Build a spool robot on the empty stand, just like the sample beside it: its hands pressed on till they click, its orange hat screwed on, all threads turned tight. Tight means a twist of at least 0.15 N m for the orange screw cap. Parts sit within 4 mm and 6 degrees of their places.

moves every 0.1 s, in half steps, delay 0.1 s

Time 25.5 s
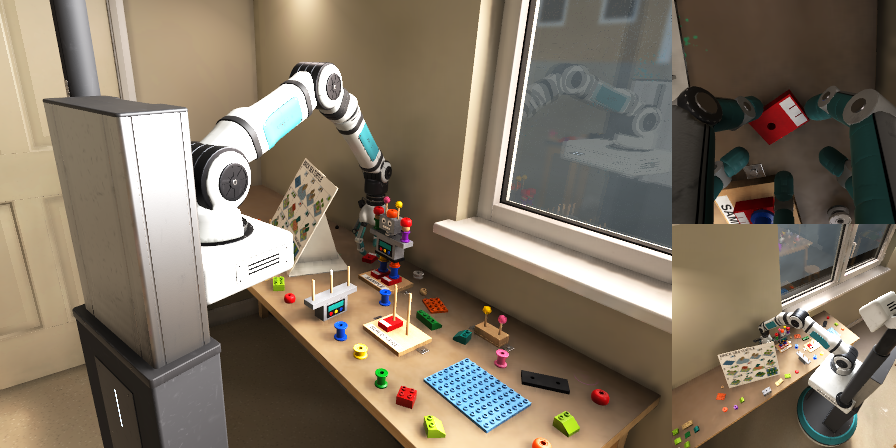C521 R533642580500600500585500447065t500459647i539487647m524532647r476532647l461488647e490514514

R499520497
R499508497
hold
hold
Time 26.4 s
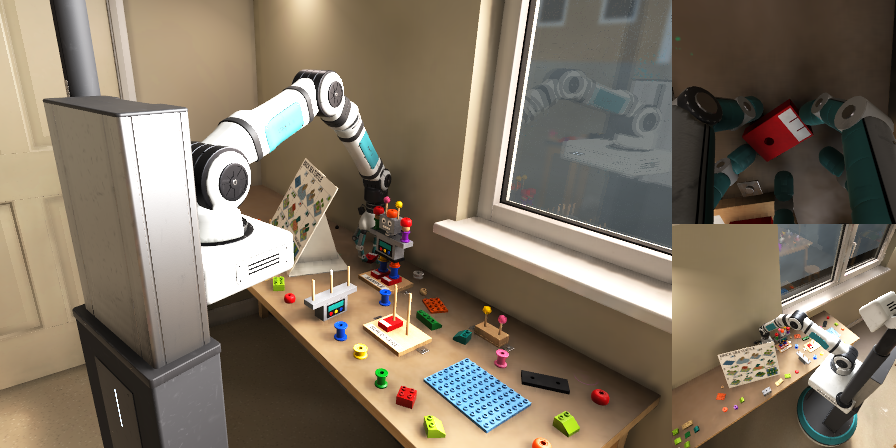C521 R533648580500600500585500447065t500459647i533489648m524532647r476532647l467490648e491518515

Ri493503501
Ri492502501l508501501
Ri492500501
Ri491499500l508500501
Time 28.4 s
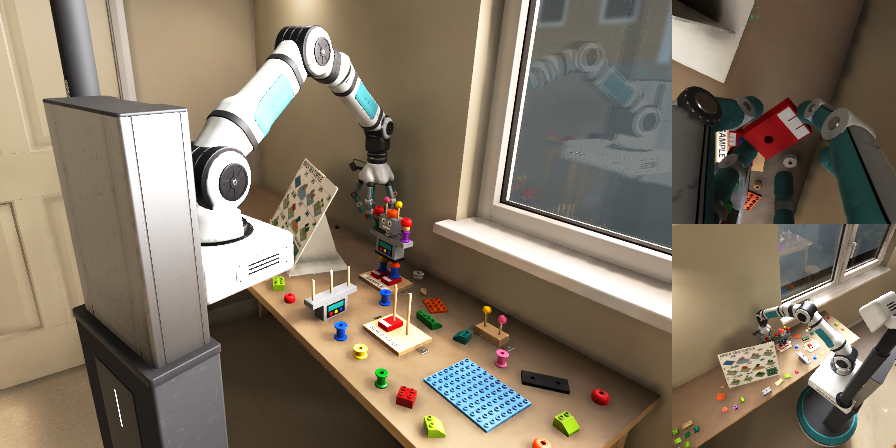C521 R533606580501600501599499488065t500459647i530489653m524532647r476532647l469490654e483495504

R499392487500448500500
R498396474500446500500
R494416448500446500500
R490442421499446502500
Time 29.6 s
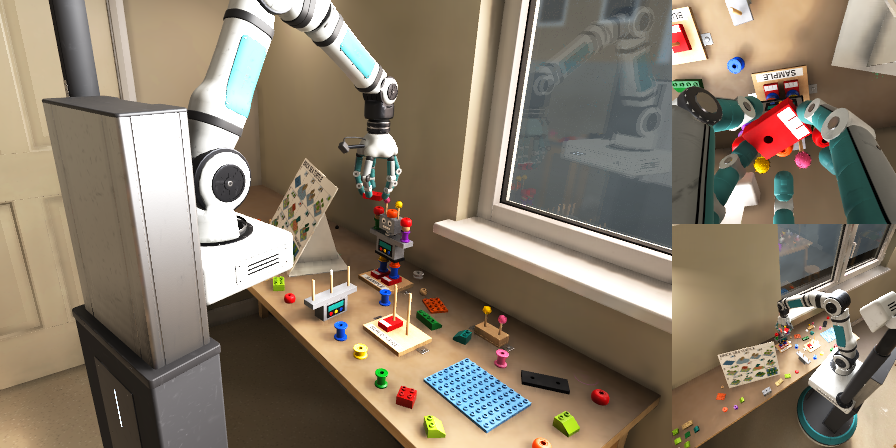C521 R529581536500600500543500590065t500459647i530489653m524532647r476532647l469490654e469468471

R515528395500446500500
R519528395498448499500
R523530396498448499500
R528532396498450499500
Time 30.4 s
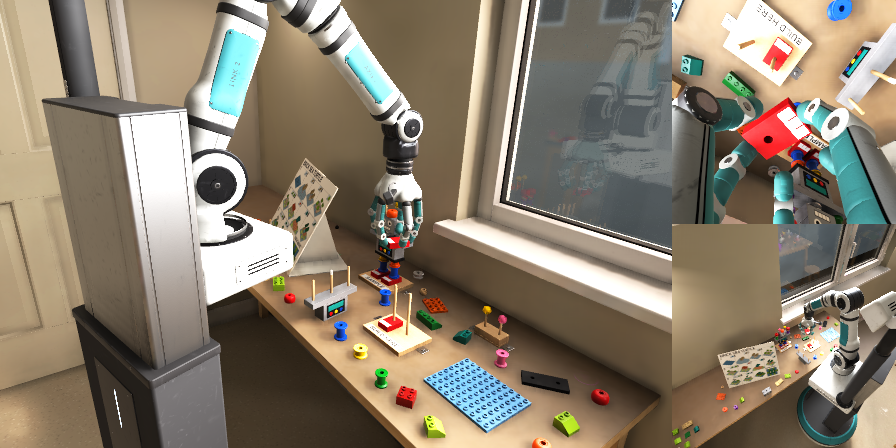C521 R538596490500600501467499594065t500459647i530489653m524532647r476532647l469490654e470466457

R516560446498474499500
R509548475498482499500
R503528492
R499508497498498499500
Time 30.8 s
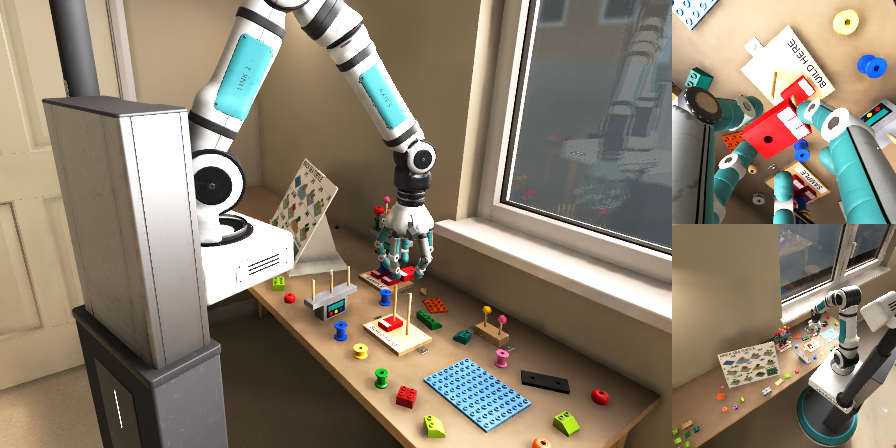C521 R542609478499600501448499585065t500459647i530489653m524532647r476532647l469490654e480469457

hold
hold
hold
hold
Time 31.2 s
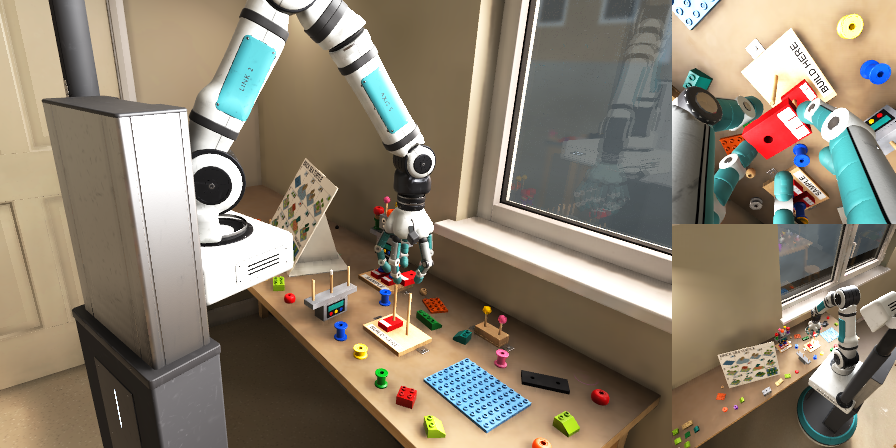C521 R542611478500600500447500585065t500459647i530489653m524532647r476532647l469490654e481469457

hold
R499500502
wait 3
Rm510513501r491513501
Rm511515502r489515502
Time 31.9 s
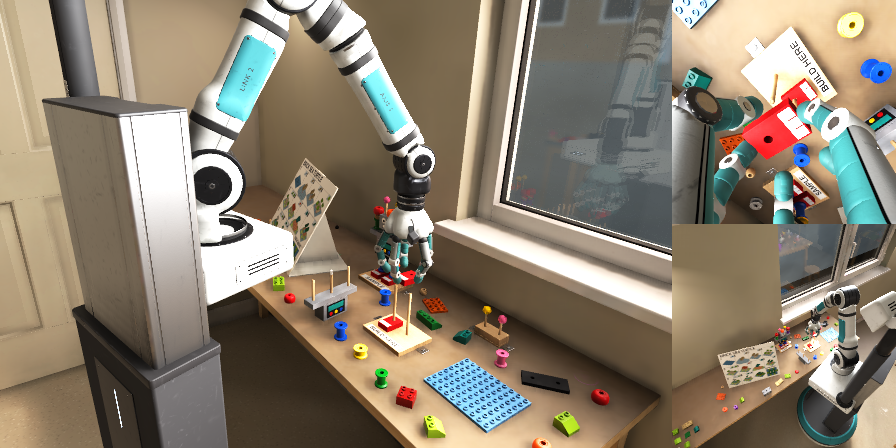C521 R542611478500600500447500585065t500459647i530489653m524532647r476532647l469490654e481469458

Rm511515501r489515501
Rm510514499r490514499
Rm509512498r491512498
hold
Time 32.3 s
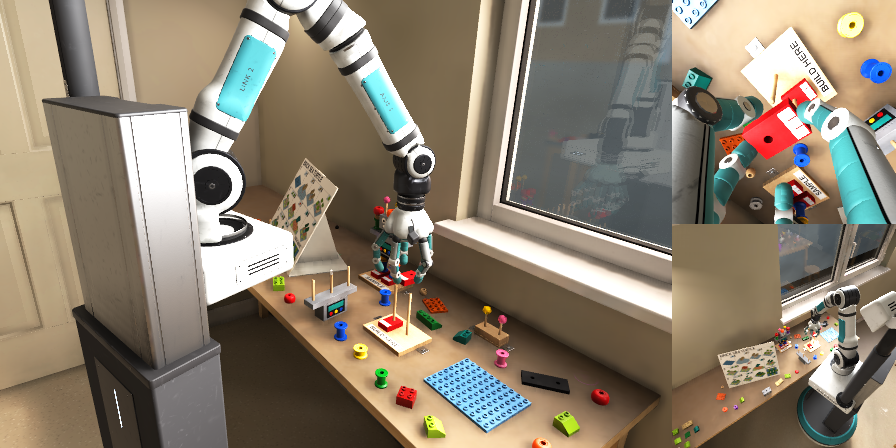C521 R542611478500600500447500585092t500459647i530489653m536549648r464549648l469490654e481469458

hold
hold
hold
R498504489
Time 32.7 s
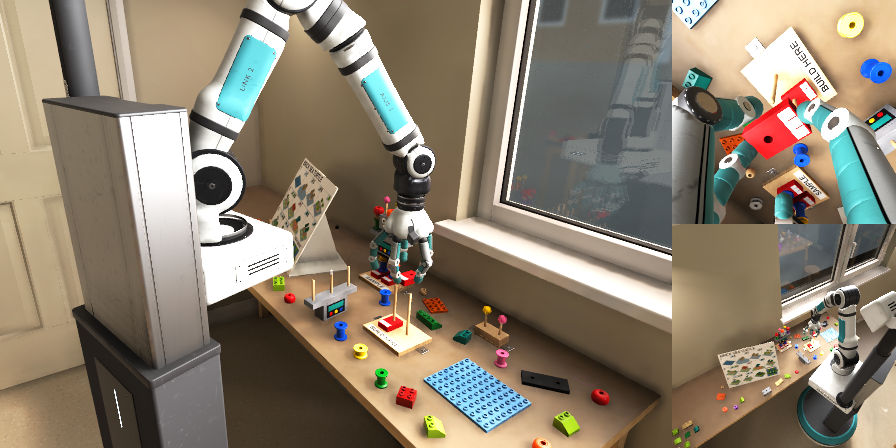C521 R542611478500600500447500585106t500459647i530489653m542557646r458557647l469490654e481469458

R497510479501502498500
R497516476503502499500
R497518479
R497518486
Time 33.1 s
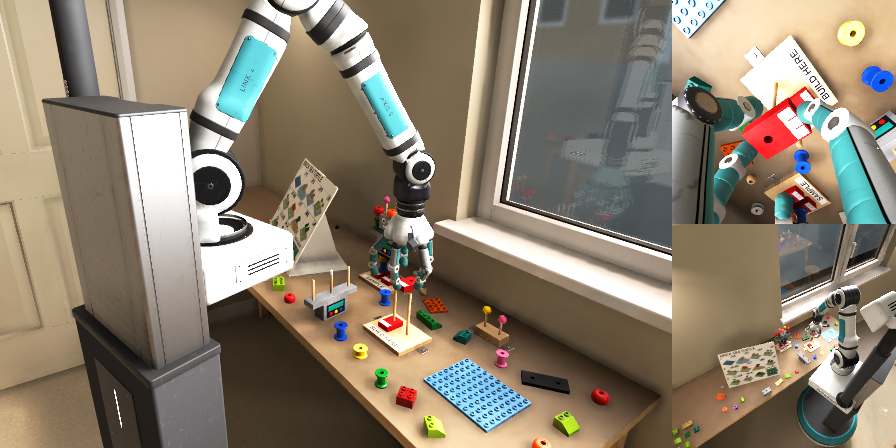C521 R542613475500600501448499585106t500459647i530489653m542557646r458557647l469490654e482470457

R499514494
R499510497
R498510499
R500510500
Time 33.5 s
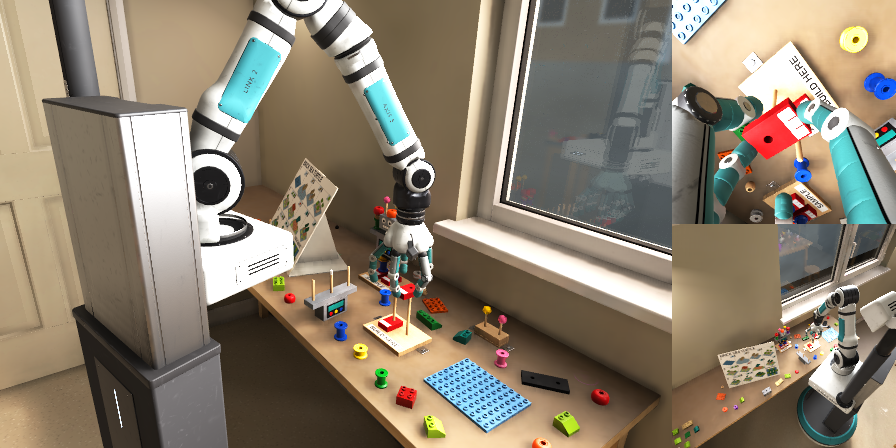C521 R542617473500600501448499585106t500459647i530489653m542557646r458557647l469490654e485471457

R500508500
hold
R498500499
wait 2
R499514497
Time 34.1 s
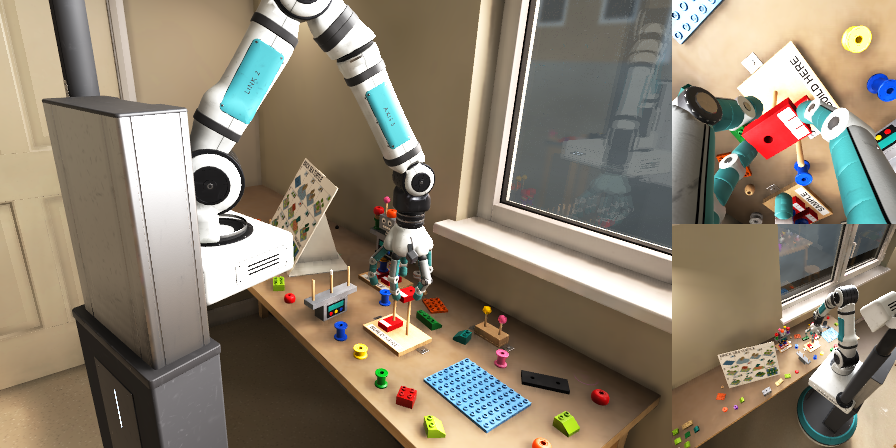C521 R542618474500600501448499585106t500459647i530489653m542557646r458557647l469490654e486472457

R499530497
R498544499
R500550500
R498554499
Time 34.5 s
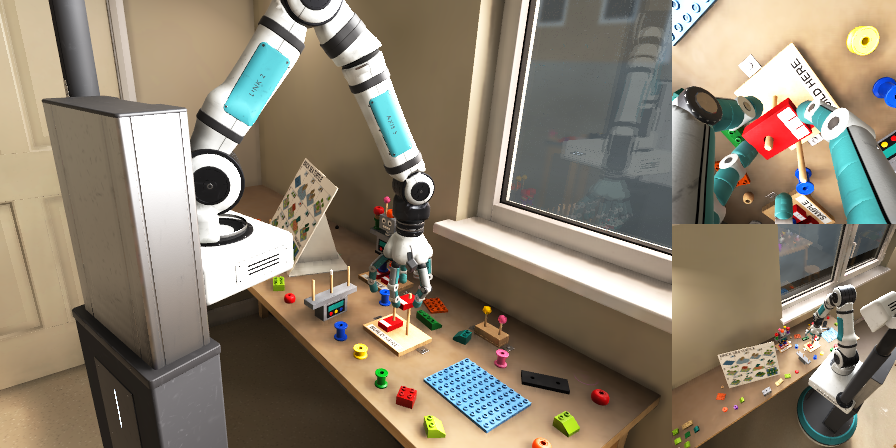C521 R542625473500600501448499585106t500459647i530489653m542557646r458557647l469490654e491475458

R498554499
R498554499
R498552499
R498542499
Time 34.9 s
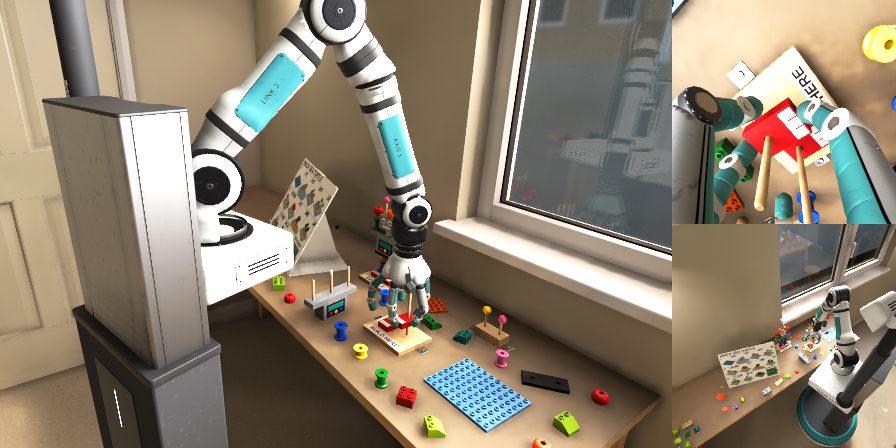C521 R542637474500600501448499585106t500459647i530489653m542557646r458557647l469490654e500482461

R498530499
R498514499
hold
hold
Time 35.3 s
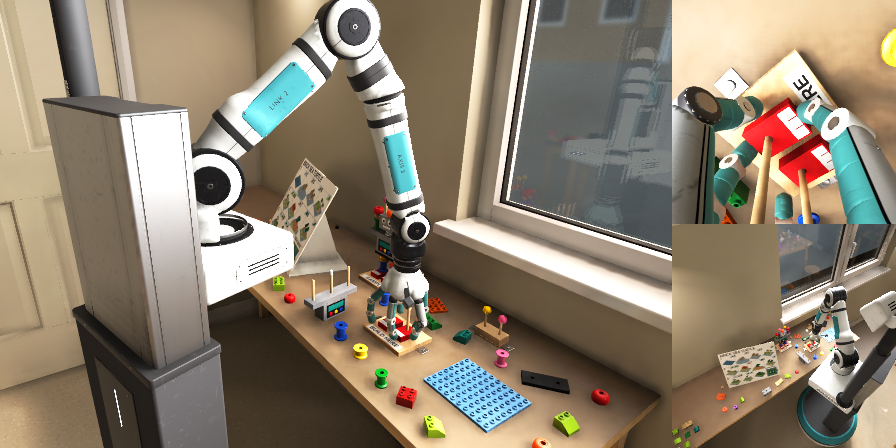C521 R542644474500600501448499585106t500459647i530489653m542557646r458557647l469490654e505487462

R498500499
Ri512496501l488496501
Ri508498499l493498499
Ri508498499l492498499
Ri508498498l493498498
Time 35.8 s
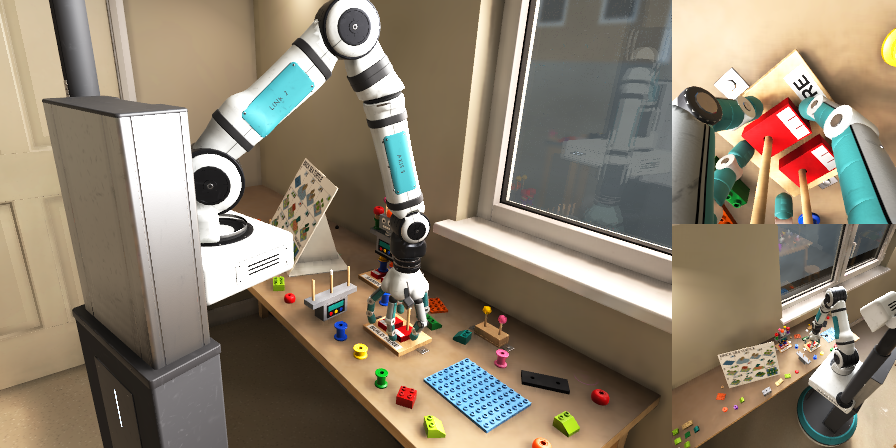C521 R542644474500600501448499585106t500459647i536487654m542557646r458557647l464488654e505487463

Ri507498498l493498498
Ri507498498l493498498
Ri507498498l493498498
Ri507498497l493498497
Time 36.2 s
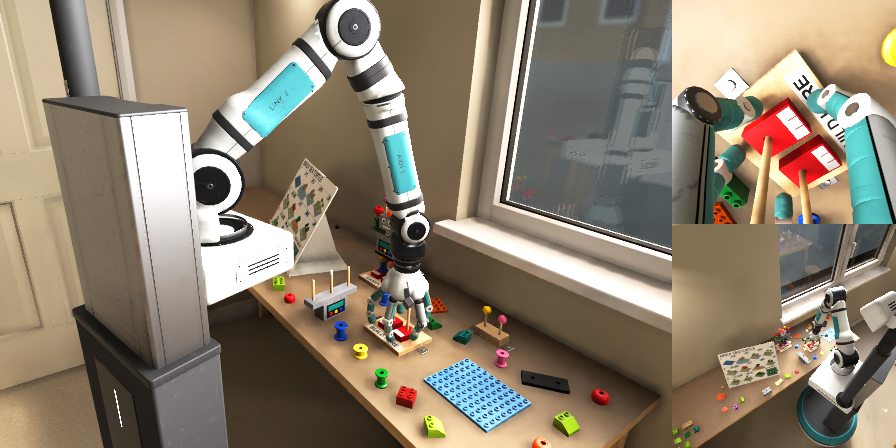C521 R542644474500600501448499585106t500459647i543485651m542557646r458557647l457486652e505487463

Ri506498497l493498497
Ri503499497l496499497
Ri500500498l500500497
Rl502500498
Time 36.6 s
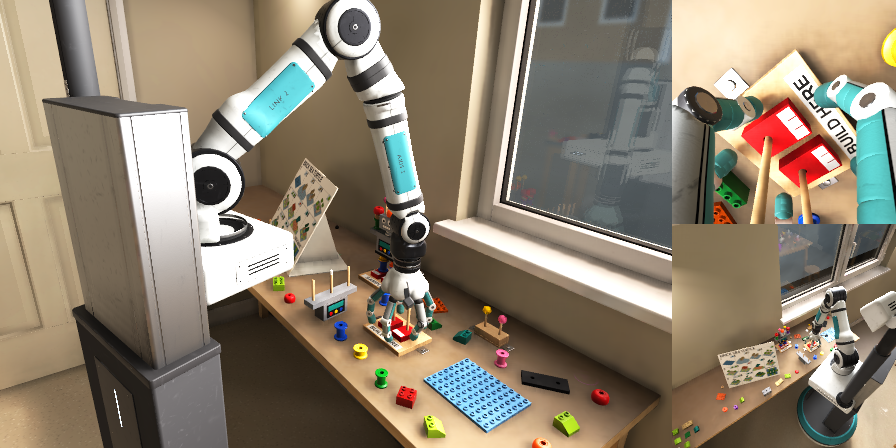C521 R542644474500600501448499585106t500459647i550484648m542557646r458557647l450484648e505487463

hold
R498494499t500502500i498501500m498498500r501499500l502500500
R498478499i495502500m496496500r503496500l505502500
R498458499i492503500m494493500r505493500l508503500
R499438497i490503500m494491500r506491500l510503500
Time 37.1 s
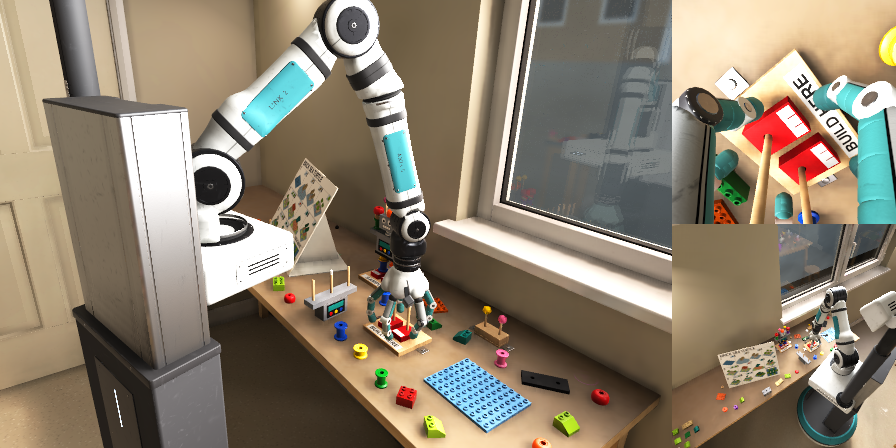C521 R542642474500600501448499585103t500461647i547484647m541556646r459556647l453485647e504486462

R498426499i495502500m493491500r507491500l505502500
R500420500i495502500m493491500r507491500l505501500
R499420502m493491500r507491500
R496428514500496500500m493490500r507490500
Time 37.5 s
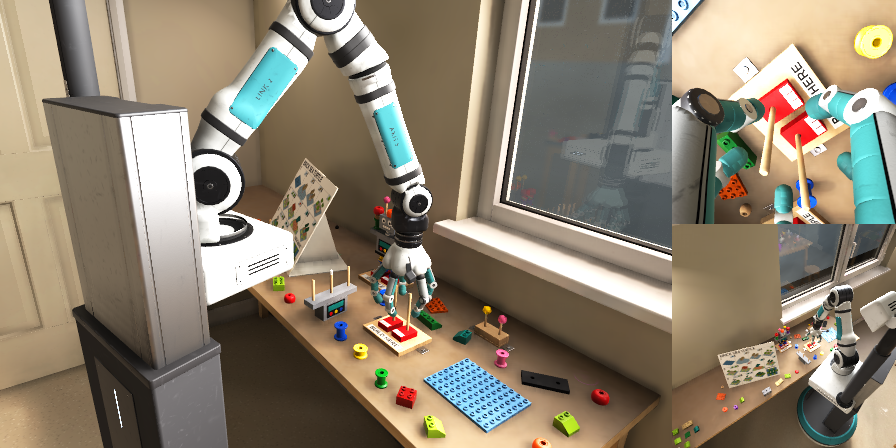C521 R542627474501600501448499585085t500461647i539487647m533546646r467546647l461487647e493476459

R493440536500490500500m493490500r507490500
R488462569500484500500i499500500m498497500r503496500l501501500
R484484597499480502500t500506498i492502498m497496499r503496499l508503498
R481502612499476502500t500500499i500500499m497496500r503496500l499500500
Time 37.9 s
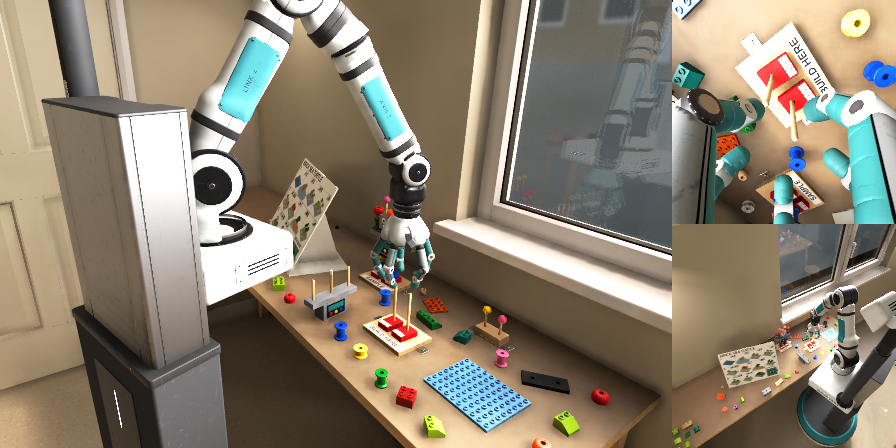C521 R540614482501600501442500582069t500461647i537488647m526536646r474536647l463488647e483471460

R481512612500474500500t500499500i502500500l498500500
R483526599500476500500i504499501l496499501
R485542581500482500500
R491560549502490501500
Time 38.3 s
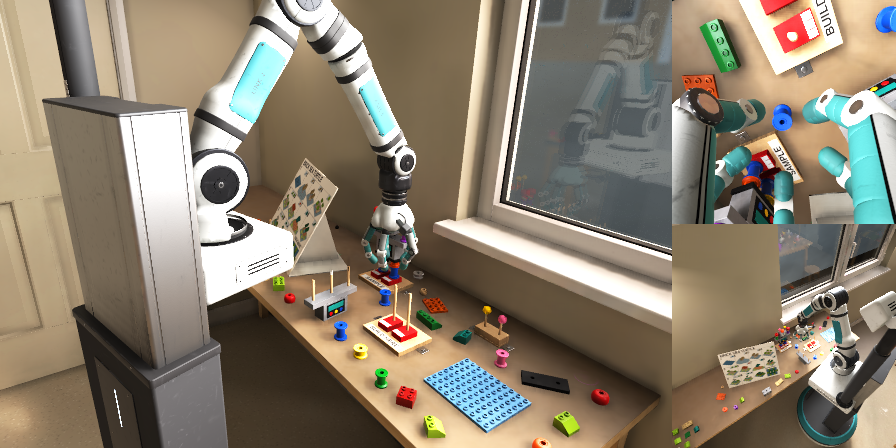C521 R537616503500600500430500571063t500462646i536489646m523532646r476532647l464488646e484474471

R496570517503494499500
R500562500503498499500
R499548497
R499526497
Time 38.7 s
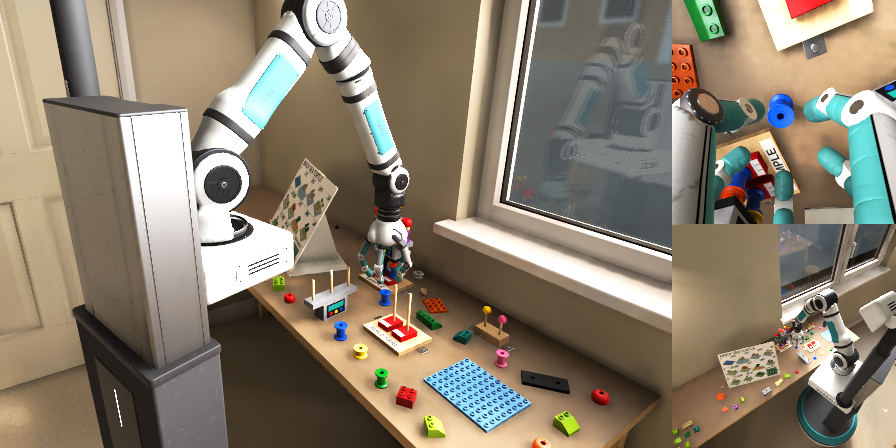C521 R535631513500600500424500565062t500462646i537488647m523532646r477532647l463488647e491482480

hold
hold
hold
hold
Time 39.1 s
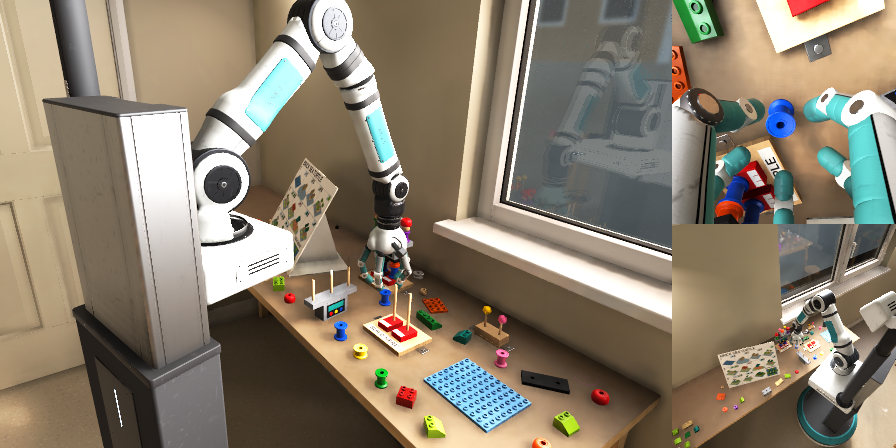C521 R535635512500600500425500566062t500462646i537488647m523532646r477532647l463488647e493484481

R501510498t500503500i496501500m498497500r502497500l503501500
R503520499t500505500i495501500m497496500r503496500l505501500
R504528501i495501500r503496500
R502532501t500505500i495502500m497496500r503496500l505501500
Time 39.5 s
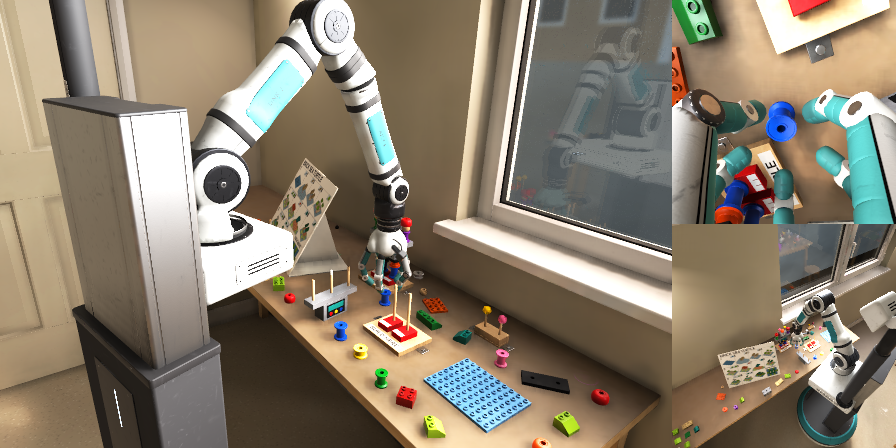C521 R536637513500600500425500566057t500464646i534489647m521530646r478530647l465489647e495486482

R500536500t500505500i495502500m497496500r503496500l505502500
R499536497t500505500i495502500m497496500r503496500l505502500
R499530497t500505500i495502500m497496500r503496500l505502500
R500520500t500505500i495502500m497496500r503496500l505502500
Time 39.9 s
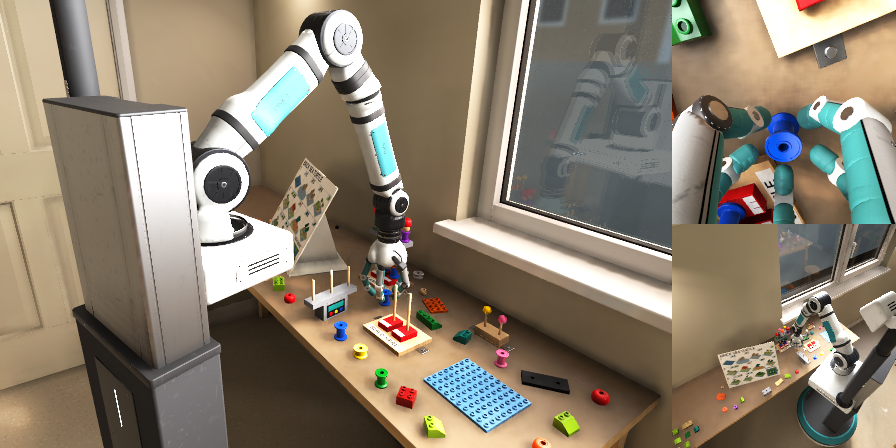C521 R536645513500600500425500566045t500470646i529491647m518525646r482525647l471490647e499491485

R500510500t500505500i495502500m497496500r503496500l505502500
Rt500505500i495501500m497496500r503496500l505502500
Rt500505500i494501500m497496500r503496500l505502500
Rt500505500i494502500m497496500r503495500l505502500
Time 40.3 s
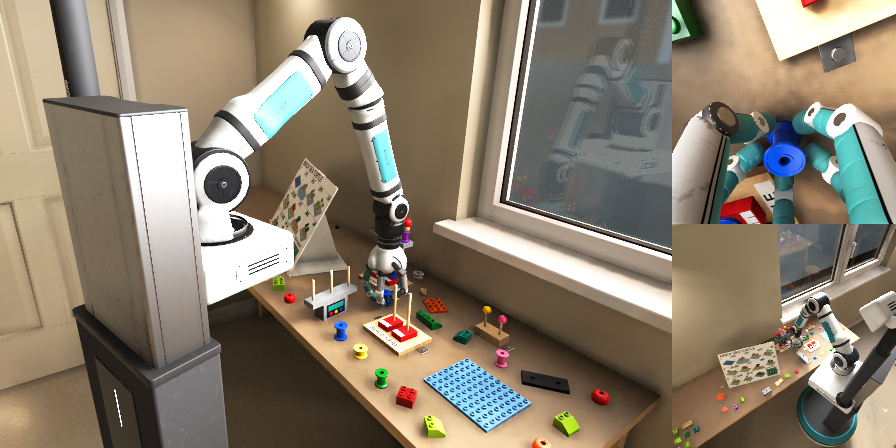C521 R536648513500600500425500566034t500476646i523493647m515521647r485521647l476492647e500493486

Rt500505500i494502500m497496500r503495500l505501500
Rt500505500i494502500m497496500r504495500l505501500
Rt500505500i494502500m497496500r504495500l506502500
Rt500505500i494502500m497496500r504495500l506502500
